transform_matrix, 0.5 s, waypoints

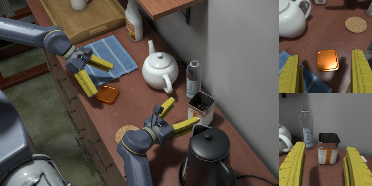R 613 -42 112, 98 7 -18, 6 -100 -2, 90. L 503 289 77, 34 -64 -69, -88 -47 0, 110. Camera -14 -690 1279, 37 53 -76, 77 -63 -7
right matrix: 0.181 0.064 0.981 0.613 -0.010 -0.998 0.067 -0.042 0.983 -0.022 -0.180 0.112; gripper: 0.090
left matrix: 0.322 -0.885 0.336 0.503 -0.614 -0.466 -0.638 0.289 0.721 -0.001 -0.693 0.077; gripper: 0.110

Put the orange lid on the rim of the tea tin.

right matrix: 0.259 -0.031 0.965 0.617 -0.008 -1.000 -0.030 -0.045 0.966 0.000 -0.259 0.106
